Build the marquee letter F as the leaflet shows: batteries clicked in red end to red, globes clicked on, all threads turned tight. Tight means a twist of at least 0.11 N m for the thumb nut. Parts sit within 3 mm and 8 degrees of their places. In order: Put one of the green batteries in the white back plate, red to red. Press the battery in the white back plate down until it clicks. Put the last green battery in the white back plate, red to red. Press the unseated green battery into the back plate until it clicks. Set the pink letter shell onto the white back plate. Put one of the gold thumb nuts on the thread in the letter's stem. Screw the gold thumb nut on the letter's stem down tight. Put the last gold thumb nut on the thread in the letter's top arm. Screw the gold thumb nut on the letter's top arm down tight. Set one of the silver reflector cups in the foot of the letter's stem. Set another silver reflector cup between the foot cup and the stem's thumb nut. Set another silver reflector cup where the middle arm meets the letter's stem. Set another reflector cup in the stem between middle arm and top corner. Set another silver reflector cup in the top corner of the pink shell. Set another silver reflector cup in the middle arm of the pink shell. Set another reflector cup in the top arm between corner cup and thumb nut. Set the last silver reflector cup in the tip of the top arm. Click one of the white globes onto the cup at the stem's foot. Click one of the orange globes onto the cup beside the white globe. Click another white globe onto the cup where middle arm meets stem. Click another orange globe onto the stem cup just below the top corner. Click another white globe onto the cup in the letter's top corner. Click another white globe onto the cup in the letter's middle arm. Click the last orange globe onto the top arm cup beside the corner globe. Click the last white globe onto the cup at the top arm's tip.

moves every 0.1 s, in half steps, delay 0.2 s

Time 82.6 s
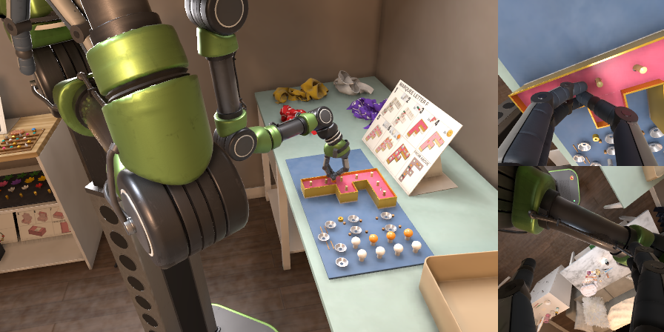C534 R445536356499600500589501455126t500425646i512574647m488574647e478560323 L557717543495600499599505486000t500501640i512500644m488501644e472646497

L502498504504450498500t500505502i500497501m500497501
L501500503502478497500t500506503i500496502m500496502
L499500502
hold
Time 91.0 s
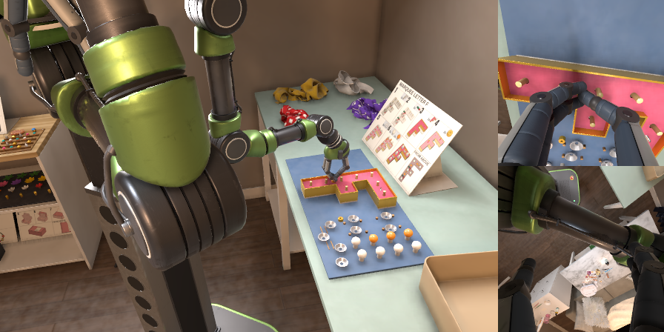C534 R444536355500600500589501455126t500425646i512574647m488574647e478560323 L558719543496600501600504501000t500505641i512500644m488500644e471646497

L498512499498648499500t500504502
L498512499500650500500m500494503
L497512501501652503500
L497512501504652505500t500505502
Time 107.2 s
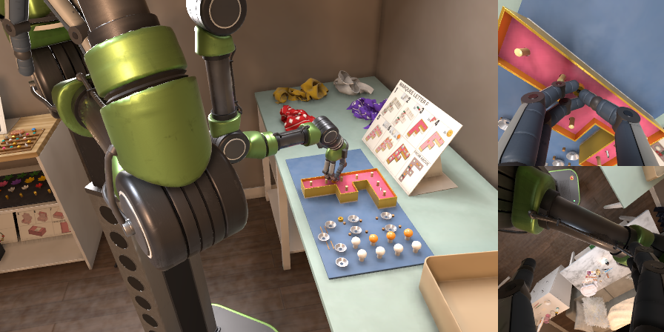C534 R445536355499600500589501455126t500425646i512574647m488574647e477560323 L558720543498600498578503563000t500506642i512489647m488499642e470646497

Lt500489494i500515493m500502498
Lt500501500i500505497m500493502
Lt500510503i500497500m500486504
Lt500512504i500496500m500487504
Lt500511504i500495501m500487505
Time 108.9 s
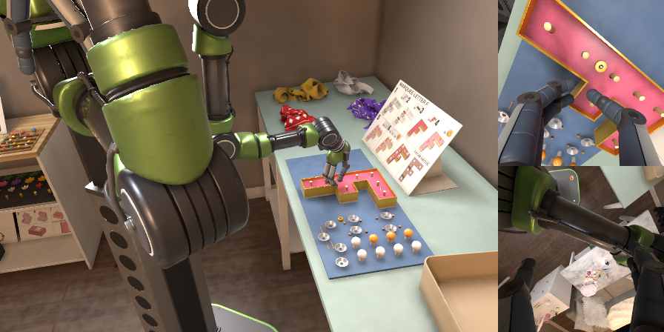C534 R445536356499600500589501455126t500425646i512574647m488574647e478560323 L557715526498600499580502560016t500517645i512484647m488484647e461645496

L497532369
L496540406497504501500
L498540439
L499528469
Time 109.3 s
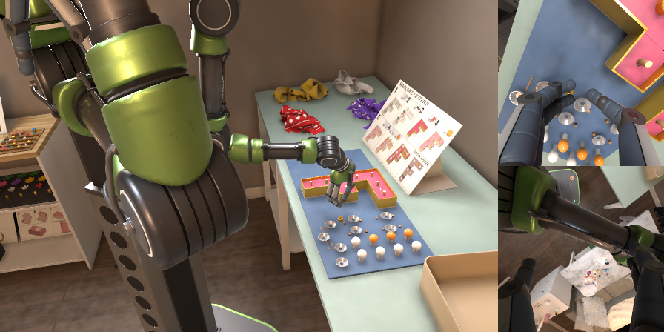C534 R445536356499600500589501455126t500425646i512574647m488574647e478560323 L556719504498600499582502558015t500517645i512484647m488484647e459645500

L500516488
hold
hold
hold
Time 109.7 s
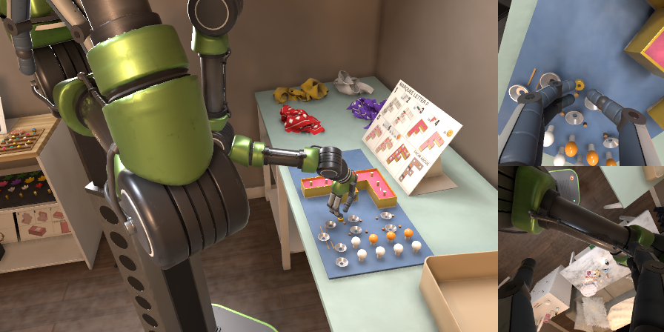C534 R445536356499600500589501455126t500425646i512574647m488574647e477560323 L556723500498600499582503557015t500517645i512484647m488484647e460645501

hold
L499516502t500503500i500497500m500498500
L498532499501500498500
L498538499t500502500i500498500
L498532499
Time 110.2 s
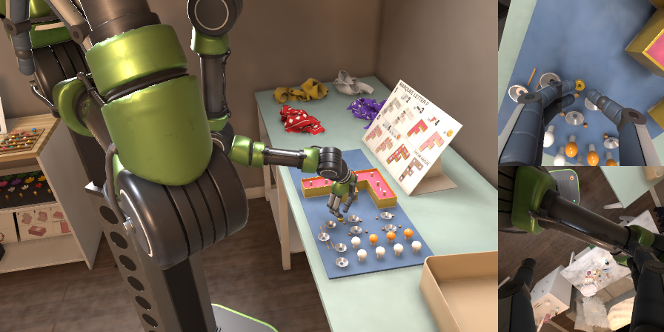C534 R445536356499600500589501455126t500425646i512574647m488574647e477560323 L556724500498600499582503557017t500518645i512483647m488484647e461645501

L499520502
hold
L499504502498500499500
hold
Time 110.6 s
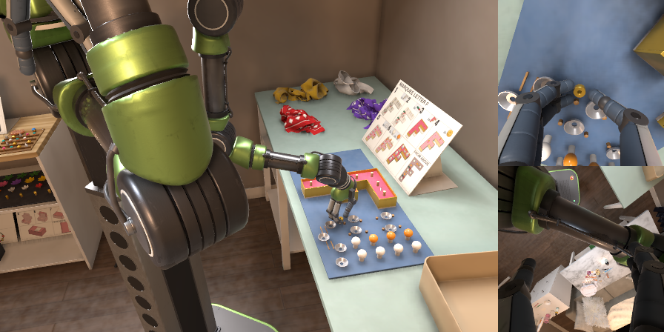C534 R445536356499600500589501455126t500425646i512574647m488574647e477560323 L556729499498600499582502557020t500519645i512482647m488483647e462646501

hold
hold
Lt500496501i500506500m500506500
hold
Lt500495500
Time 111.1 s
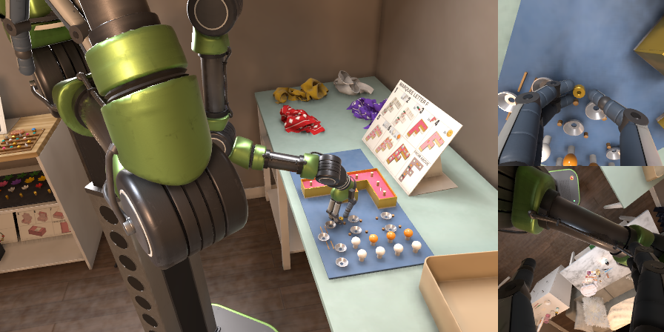C534 R445536356499600500589501455126t500425646i512574647m488574647e478560323 L556729499499600499582502557019t500519645i512482647m488483647e462645501

Lt500494499i500506499m500501499
Lt500493499i500506499m500501499
Li500506500
Lt500497499i500501499m500504499
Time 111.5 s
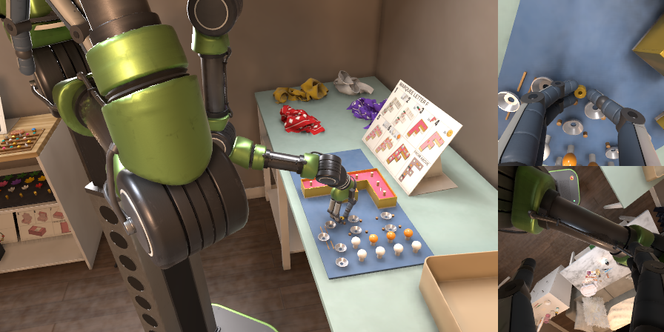C534 R445536356499600500589501455126t500425646i512574647m488574647e478560323 L557729499499600499582501557011t500516646i512489647m488486647e462646501

Lt500494497i500504498m500507498
Lt500492496i500505497m500508497
Lm500506498
L499490502i500506497m500506498
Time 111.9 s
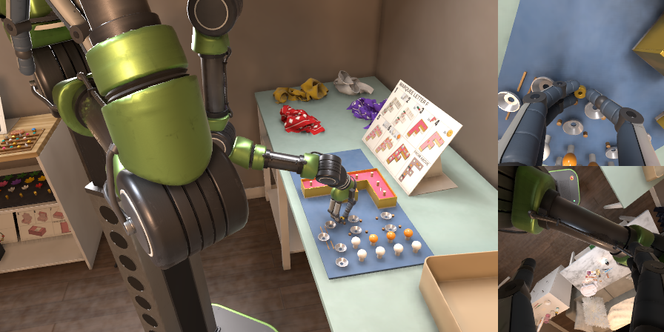C534 R445536356499600500589501455126t500425646i512574647m488574647e478560323 L557729499499600499582502557008t500514645i512489647m488488646e461646500

L499468502
L517446514t500494498i500507497
L543432534
L576434557
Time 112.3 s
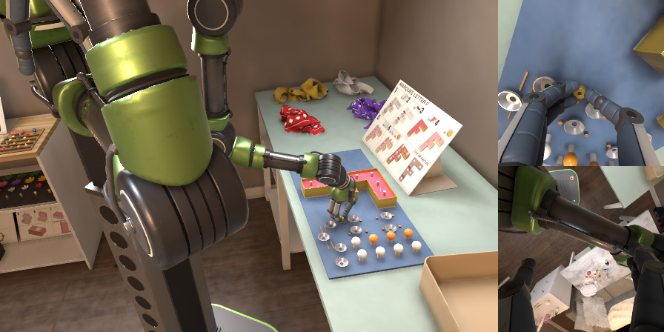C534 R445536356499600500589501455126t500425646i512574647m488574647e477560323 L557727499499600498582502557007t500513645i512490646m488489646e461645500

L602448575
L617464585t500496499i500505499m500503500
L626478590
L622486588t500495498i500506498m500503499
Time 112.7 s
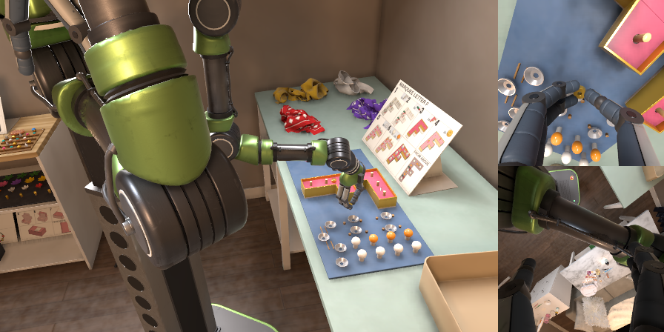C534 R445536356500600500589501455126t500425646i512574647m488574647e477560323 L569717507499600498582502557007t500513645i512490646m488489646e473646499

L612490582t500494498m500504498
L591494570t500493497i500507497m500505498
L569494553
L545496535m500504498
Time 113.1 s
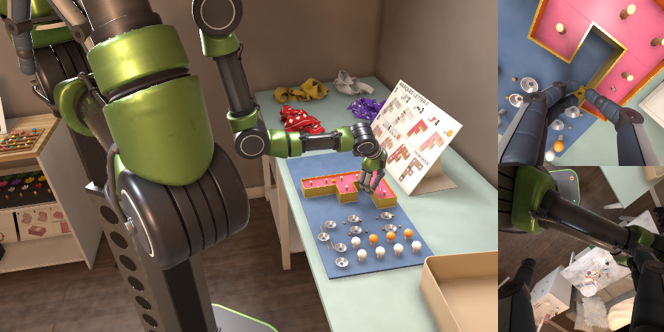C534 R445536356499600500589501455126t500425646i512574647m488574647e477560323 L589715521498600498582503557007t500514645i512490647m488489647e493644502

hold
hold
hold
hold
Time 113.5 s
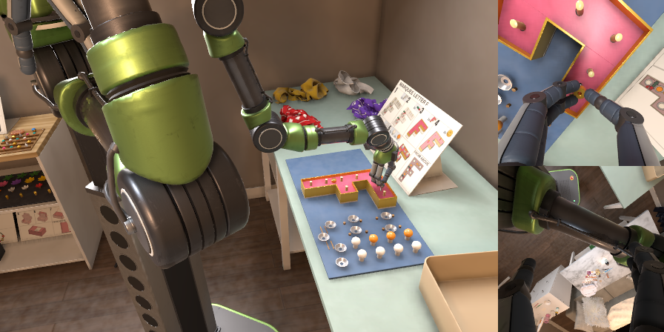C534 R445536356499600500589501455126t500425646i512574647m488574647e477560323 L596715526498600498582503557007t500513645i512490647m488489646e499643503

hold
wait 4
L497508498
L495518497
L495526497
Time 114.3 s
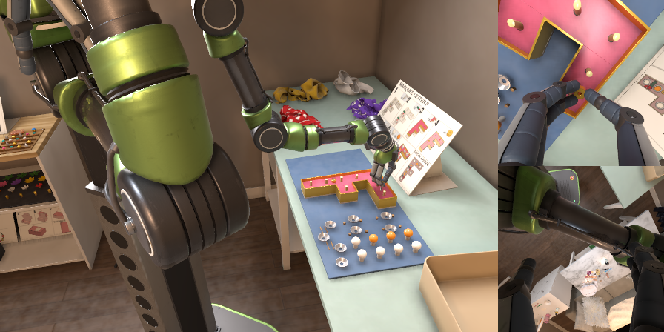C534 R445536356499600500589501455126t500425646i512574647m488574647e477560323 L597715526499600498582502557007t500513645i512490647m488489646e499643503

L497526498
L498522499
L499516502
L499510502
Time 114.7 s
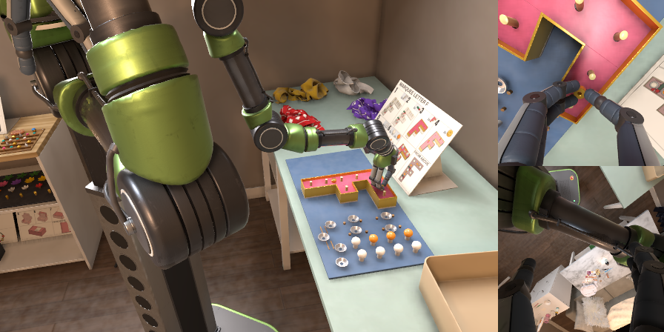C534 R445536356499600500589501455126t500425646i512574647m488574647e477560323 L596719526498600498582502557007t500513645i512490647m488489646e500643503

hold
hold
hold
hold
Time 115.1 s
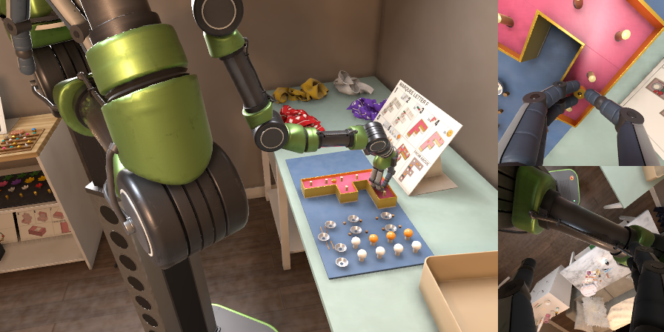C534 R445536356500600500589501455126t500425646i512574647m488574647e477560323 L596720526499600498582502557007t500513645i512490646m488489646e500643503

L497496501t500495499i500505498m500503500
L497486501t500499500i500502500m500501500
L497478501t500501500i500499500m500499500
L497470501t500501500i500498500m500498500
L498476499m500498500
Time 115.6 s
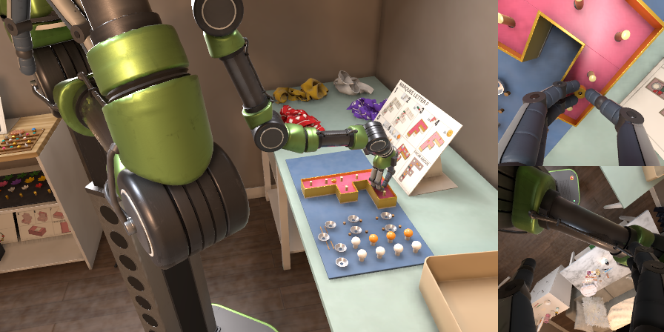C534 R445536356499600500589501455126t500425646i512574647m488574647e477560323 L596719526498600498582502557008t500514645i512490647m488489646e499643503

Lt500501500i500496500m500497500
Lt500501500
hold
L499498502
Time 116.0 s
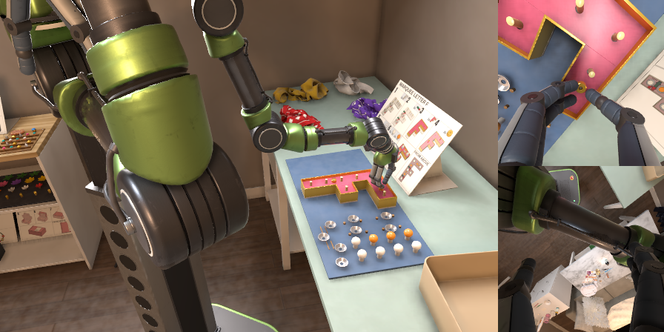C534 R445536356499600500589501455126t500425646i512574647m488574647e477560323 L596716526499600498582502557011t500515645i512487646m488487646e499643503

Li500499500m500499500
L499500502500484500500t500496500i500505500m500504500
L498504503499454502500i500505500
L500506504498418503500t500496500i500505500
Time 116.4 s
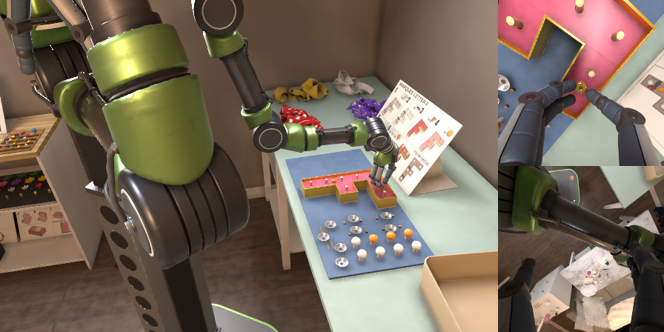C534 R445536356499600500589501455126t500425646i512574647m488574647e477560323 L596716526499600498581502558012t500515645i512486647m488486646e499643503

L500504504499388502500t500496500i500505500m500504500
L499502502501370503500t500496500i500505500m500504500
L499500502502362501500t500496500i500505500m500504500
L499498502502358501500t500496500m500504500
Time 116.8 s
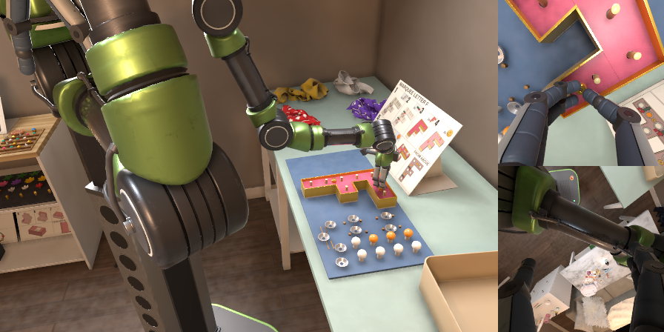C534 R445536356499600500589501455126t500425646i512574647m488574647e477560323 L596717526498600496540505591001t500510645i512493647m488491646e506641503

L498496503502358501500t500497499i500503499m500502499
L496496502500358500500t500492496i500506497m500506497
L495498501498358499500i500506498m500505498
L496498500497358501500t500496498i500504498m500503499
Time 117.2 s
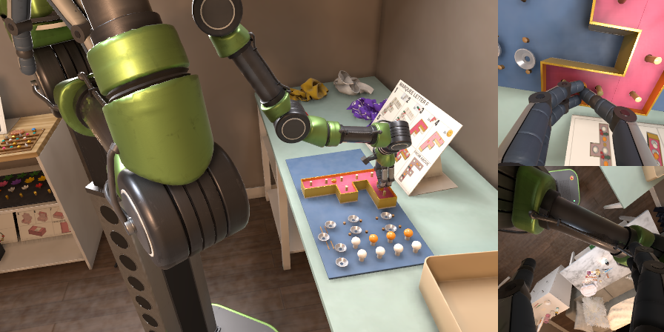C534 R445536356499600500589501455126t500425646i512574647m488574647e477560323 L596717526502600496463505593000t500505644i512496646m488495645e519635504

L496498500496358500500t500499501i500502500m500500501
L496496500497358498500t500499500
L496496500498358496500
L496496500498356499500m500502499
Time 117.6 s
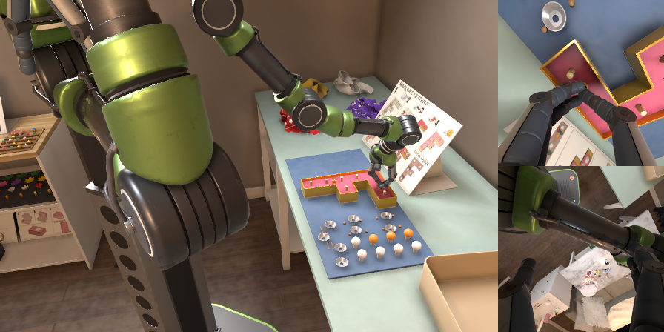C534 R445536356499600500589501455126t500425646i512574647m488574647e477560323 L596718526507600498408507538000t500505645i512496647m488495646e529628508

L496498500498356499500i500502499
L498496499497358501500
L497498498496358502500m500501500
L498498499495358504500
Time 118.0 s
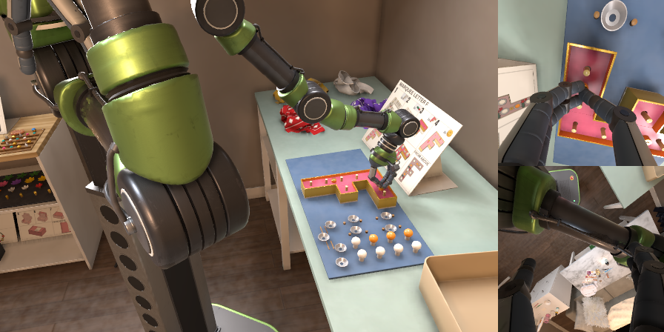C534 R445536356499600500589501455126t500425646i512574647m488574647e477560323 L596717526507600504409508460000t500505645i512497647m488496646e530626512

L498498499494358503500
L498498499495358501500
L498498499494358499500
L498498499496356500500
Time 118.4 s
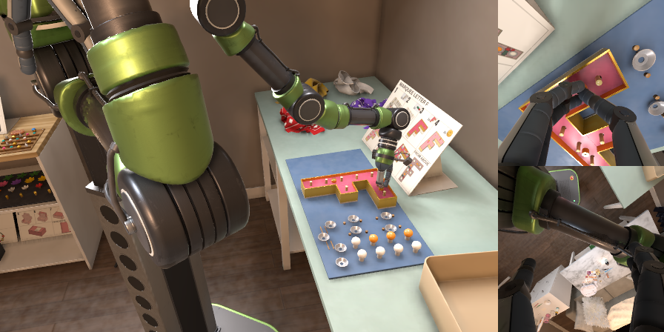C534 R445536356499600500589501455126t500425646i512574647m488574647e477560323 L596717525502600506464506407000t500505645i512497647m488495646e524630515

L497498501497356498500
L499498502498358499500
L499498502499358497500
L500498500499358497500
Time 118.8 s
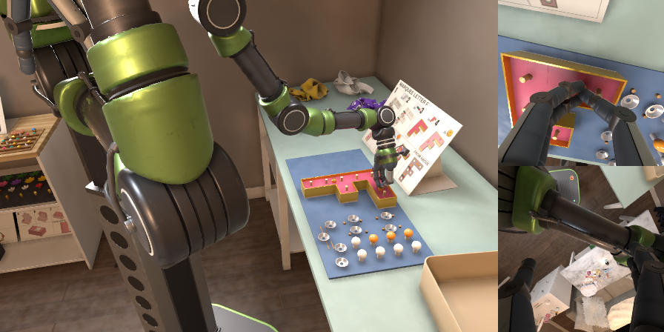C534 R445536356499600500589501455126t500425646i512574647m488574647e477560323 L596717526497600504542505409000t500505645i512497647m488495646e512637512

L500500500502358497500
L500498500502364497500
L501498503502378497500
L502502501503406495500
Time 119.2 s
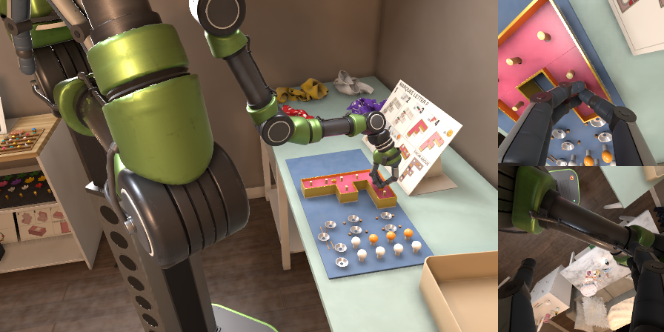C534 R445536356499600500589501455126t500425646i512574647m488574647e477560323 L596718526495600501594505467000t500505645i512497647m488495646e502642507

L502512501502444497500
L500516500501492498500
L497516501500540500500t500494498i500506498m500505498
L497516501500582500500t500484491i500514493m500513493
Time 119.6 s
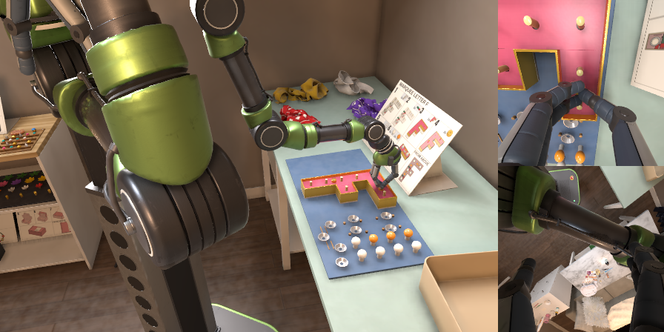C534 R445536356500600500589501455126t500425646i512574647m488574647e477560323 L597718526497600500600503505000t500505644i512496646m488495646e499643505

L497516501500612500500t500475484i500522488m500520489
L498514499500632500500m500519489
L500512500498644499500t500478485
L501512498498650499500
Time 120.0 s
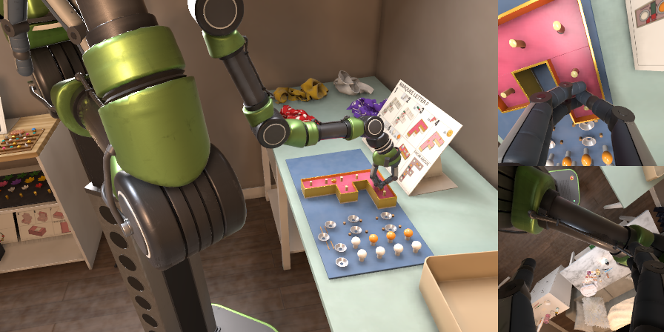C534 R444536355500600500589501455126t500425646i512574647m488574647e478560323 L596718526496600503589505455000t500500642i512499644m488499644e503641508

L501510498497652501500
L501510498497652501500
L499510497497652501500t500480487
L499510497499652502500
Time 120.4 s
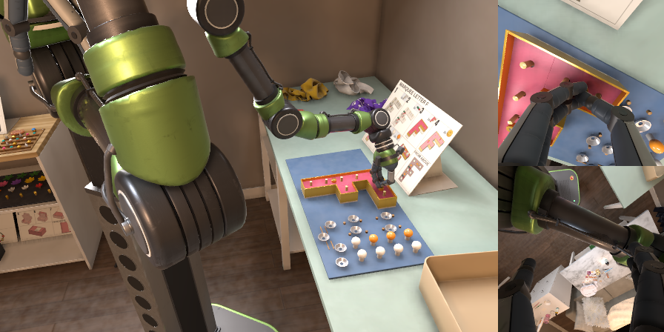C534 R444536356500600500589500455126t500425646i512574647m488574647e478560323 L596719526499600506528506404000t500499641i512500644m488499643e514636513

L498510496500652500500t500481488i500516492m500515492
L496510495502652501500t500487492i500511495m500510495
L495508497502652501500t500481487i500516492m500514492
L494508499502652501500t500480487i500517491m500515492
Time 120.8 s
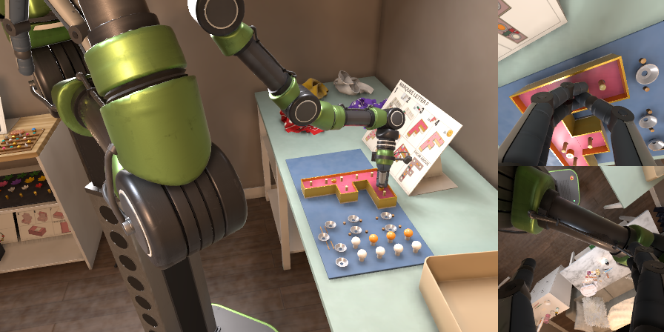C534 R445536356500600500589501455126t500425646i512574647m488574647e478560323 L596719526505600506448508415000t500500641i512501643m488501643e527628515

L494508499499652502500
L493508500498650503500
L493508500499650506500
L492508502500650507500
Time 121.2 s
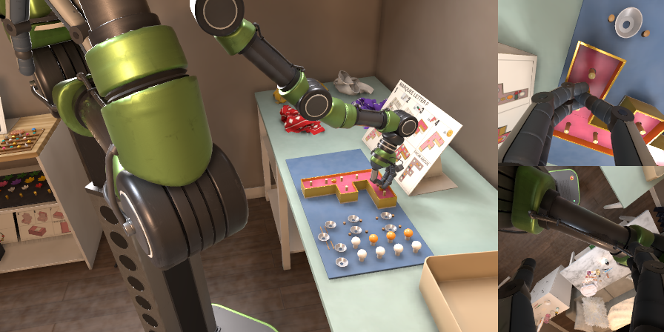C534 R445536355499600500589501455126t500425646i512574647m488574647e477560323 L597719526509600502402509482000t500500641i512502643m488501643e533625512

L494508503503652506500
L493508505505652507500
L494508506506652506500
L494508506504652505500
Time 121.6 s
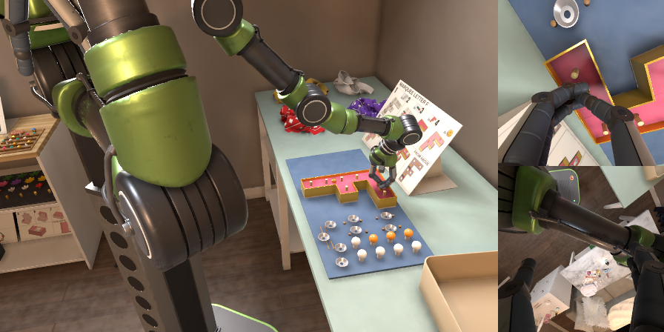C534 R445536355499600500589501455126t500425646i512574647m488574647e477560323 L597719525506600496421507560000t500499641i512502643m488501643e529628506

L494508506505650503500m500516491
L495508504504650500500
L495508504504652500500
L495508504503650499500
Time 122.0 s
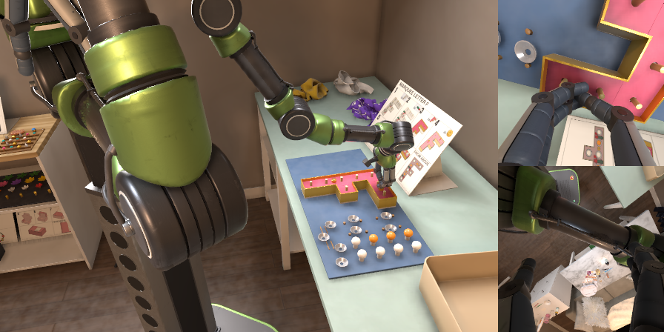C534 R445536355499600500589501455126t500425646i512574647m488574647e477560323 L597719525501600495491505599000t500499641i512502643m488500644e516636503

L495508504503648499500
L497508505503642499500
L499508506501630498500
L499504506502606497500
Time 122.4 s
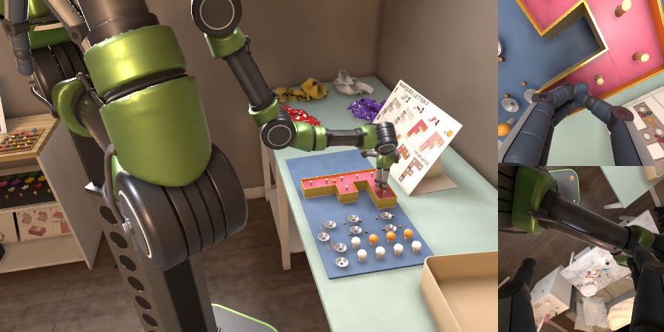C534 R444536355500600500589501455126t500425646i512574647m488574647e477560323 L596719525497600497567505574000t500499641i512502643m488500644e503642503

L500494507502568497500
L499486506
hold
L498490503
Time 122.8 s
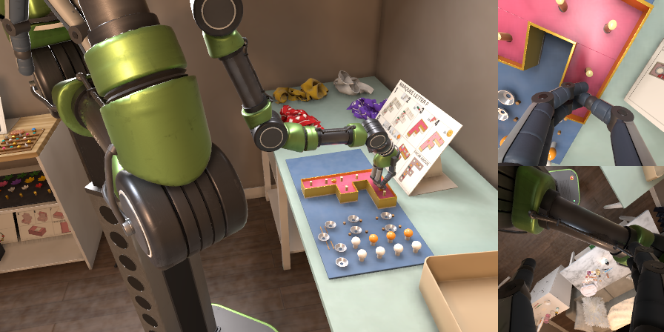C534 R445536356499600500589501455126t500425646i512574647m488574647e477560323 L597718525497600499593503537000t500499641i512502643m488500644e499643504

hold
hold
Lt500481488i500515491m500515492
L497498501500498500500t500487492i500510495m500510495
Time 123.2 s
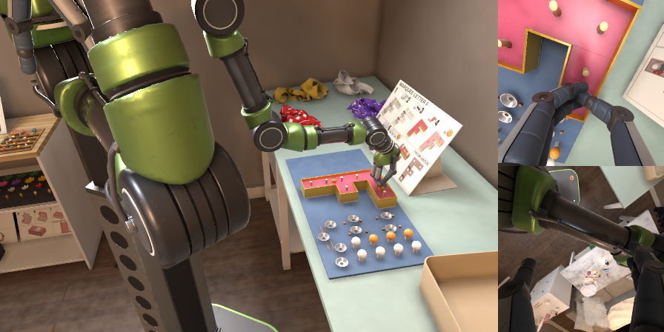C534 R445536356499600500589501455126t500425646i512574647m488574647e477560323 L597717526497600499594503535000t500499641i512502644m488500644e499643504

L499500502499474502500t500493495i500506497m500505497
L499498502499442502500t500499499i500501500m500501500
L497498501500406500500t500505502i500496502m500496502
L499496502501382498500t500505502i500496502m500495502
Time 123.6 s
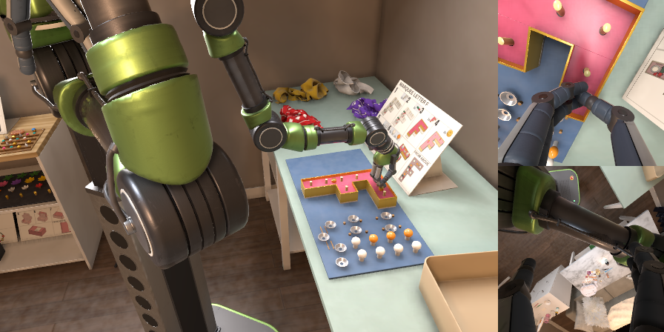C534 R445536356499600500589501455126t500425646i512574647m488574647e477560323 L596717526496600498589504546000t500501642i512500644m488499644e499643504

L499498502501366498500
L498498503501356498500t500504501i500496501
L500498504503352499500t500504501
L498498503502350501500m500496501
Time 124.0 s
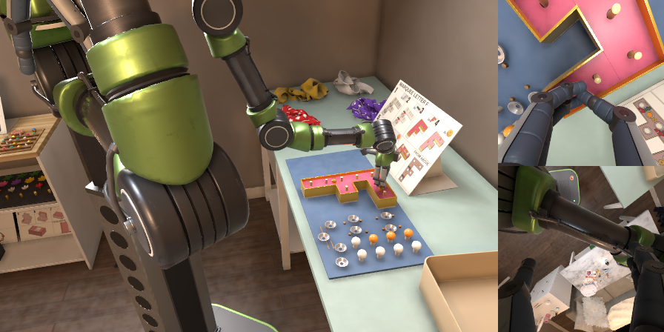C534 R445536356499600500589501455126t500425646i512574647m488574647e477560323 L596717526499600495539505592000t500503642i512499645m488497645e506641503

L499498502501350503500t500505501
L497498501499350502500i500496502
L496496500497352501500
L495496501497352498500i500495502
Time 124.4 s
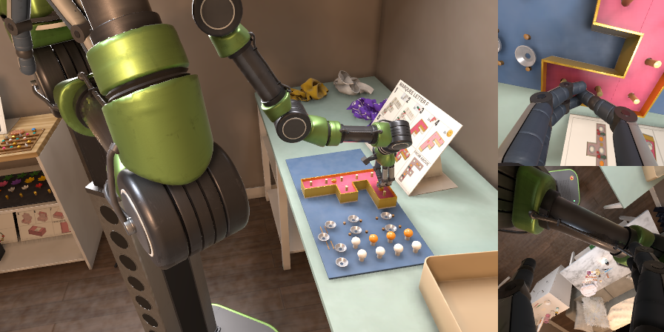C534 R445536356499600500589501455126t500425646i512574647m488574647e477560323 L596717526502600496467505594000t500504642i512499645m488495646e516636503

L494496499497352498500t500501500i500498500m500501500
L494498499497350498500t500488494i500509495m500510495
L495498497497350498500t500478487i500518490m500519490
L497498498497350498500t500506503i500496502m500497502
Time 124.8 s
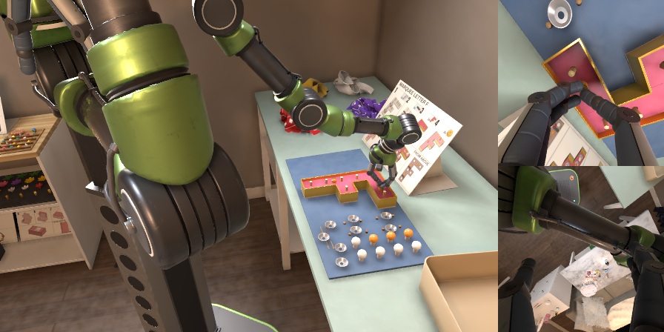C534 R445536356499600500589501455126t500425646i512574647m488574647e477560323 L596717526507600499405507530000t500505642i512496646m488495645e529628508

L497498498497352501500t500508505i500495503m500497503
L498498499496352502500t500508504
L498498499494352503500t500503502i500498501
L498498499494350503500
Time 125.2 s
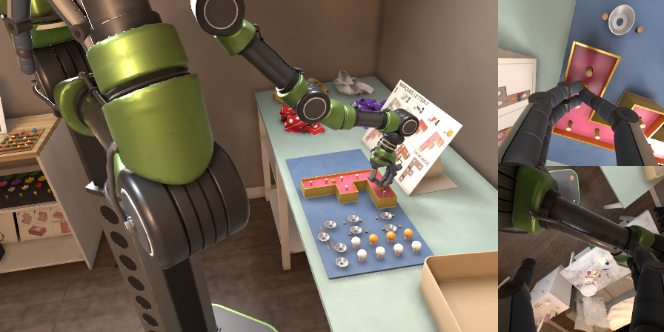C534 R445536356499600500589501455126t500425646i512574647m488574647e477560323 L596717526507600505414508449000t500508644i512494647m488494647e530627513

L498498499493350500500t500499501i500501500
L498498499493350500500t500498501m500501500
L498498499494350499500t500500499i500502499m500502499
L500498500497350498500t500489494i500511495m500511495
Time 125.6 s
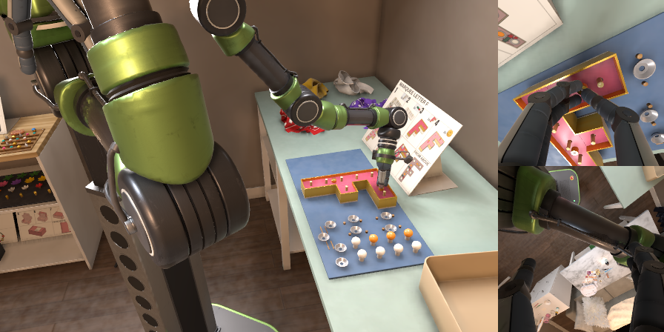C534 R445536356499600500589501455126t500425646i512574647m488574647e477560323 L596717526500600506480506402000t500508645i512494647m488494647e522632515

L500498500498352496500t500479487i500519490m500519490
L500498500499352497500t500475484i500521488m500521488
L500498500500352496500t500483490i500514492m500514492
L500498500502354497500t500492496i500508496m500508496
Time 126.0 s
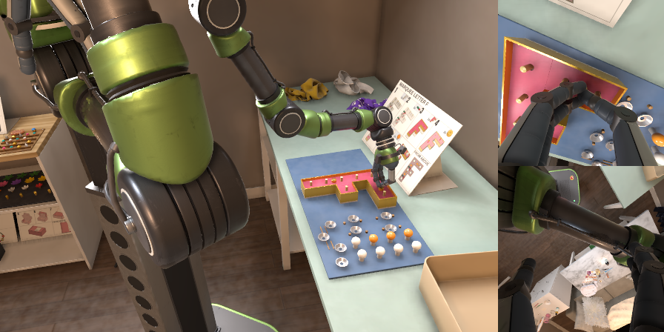C534 R445536356499600500589501455126t500425646i512574647m488574647e477560323 L596717526496600503559505419000t500502641i512500645m488500645e509639511

L500498500502364497500t500499499i500503498m500503498
L502498501502378497500t500504502i500498501m500498501
L503498502501408494500t500505502i500497501m500497501
hold
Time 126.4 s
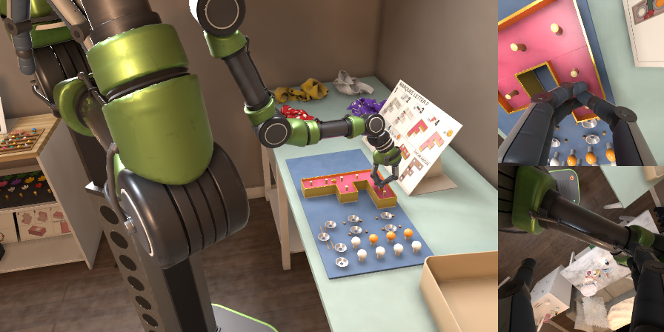C534 R445536356499600500589501455126t500425646i512574647m488574647e477560323 L596717526494600500599505484000t500504642i512499645m488499645e500642506

L502498501502476497500t500504501
hold
hold
hold
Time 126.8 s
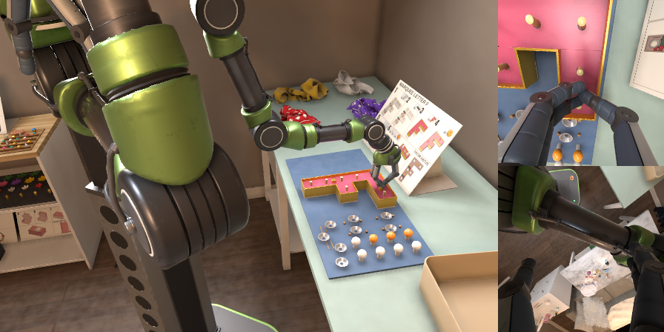C534 R445536356499600500589501455126t500425646i512574647m488574647e477560323 L597717526497600500600503508000t500506643i512497646m488498646e499643505

hold
L497510498
L495518497499504502500t500490495i500508496m500508496
L495518497499532502500t500480488i500516491m500516491
L495514497499566502500t500478487i500518490m500518490
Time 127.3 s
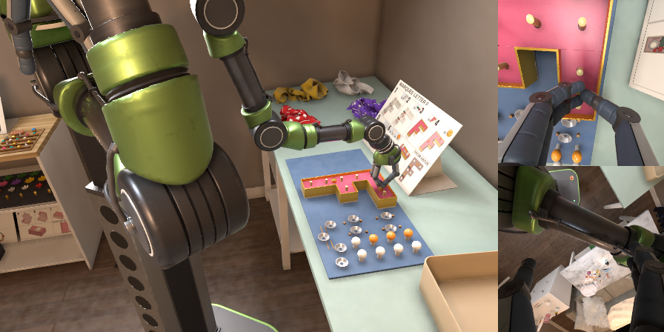C534 R445536356499600500589501455126t500425646i512574647m488574647e477560323 L597718526497600500600503508000t500508643i512497646m488497646e499643505

L498512499499600502500t500487492i500512494m500511494
L499510497498622499500t500495498i500506498m500505498
L499510497498638499500t500501501i500501501m500500501
L499510497497646498500t500506503i500496503m500495503
